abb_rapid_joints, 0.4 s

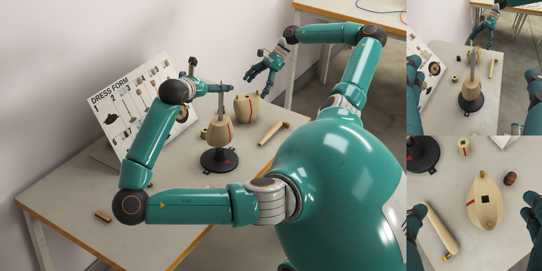R joints 73 121 -57 100 -30 56 -156, 485 -425 882, 33 51 -79, 81 -59 -4, 122, tips 0 -70 145, 12 69 146, -12 69 147. L joints 104 69 -24 122 -72 58 -83, 431 0 1130, 19 -90 -39, -98 -20 -1, 126, tips 0 75 145, 12 -74 147, -12 -74 147. Torso joints 322. Base. Camera -293 1075 1915, 45 -66 -60, -83 -56 0
T_ROB_R: MoveAbsJ [73.5,121.2,-57.2,100.3,-30.4,55.9,-156.0], vmax, fine, tool0;
T_ROB_R: g_MoveTo 122.0;
T_ROB_R: Set_thumb [0.0,-70.1,145.4];
T_ROB_R: Set_index [11.5,68.8,146.3];
T_ROB_R: Set_middle [-11.5,69.3,146.9];
T_ROB_L: MoveAbsJ [104.3,68.6,-24.1,122.0,-72.2,58.1,-82.8], vmax, fine, tool0;
T_ROB_L: g_MoveTo 126.1;
T_ROB_L: Set_thumb [0.0,75.4,145.3];
T_ROB_L: Set_index [11.5,-74.0,147.0];
T_ROB_L: Set_middle [-11.5,-73.9,147.0];
Set_torso [322.3];
Set_base [0.0,0.0,0.0];

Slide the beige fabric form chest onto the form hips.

T_ROB_R: MoveAbsJ [72.0,123.6,-62.3,103.7,-27.7,45.7,-156.9], vmax, fine, tool0;
T_ROB_R: g_MoveTo 122.6;
T_ROB_R: Set_thumb [0.0,-70.8,145.0];
T_ROB_R: Set_index [11.5,69.2,146.2];
T_ROB_R: Set_middle [-11.5,69.2,147.0];
T_ROB_L: Set_thumb [0.0,75.6,145.2];
T_ROB_L: Set_index [11.5,-73.9,147.1];
T_ROB_L: Set_middle [-11.5,-73.8,147.1];
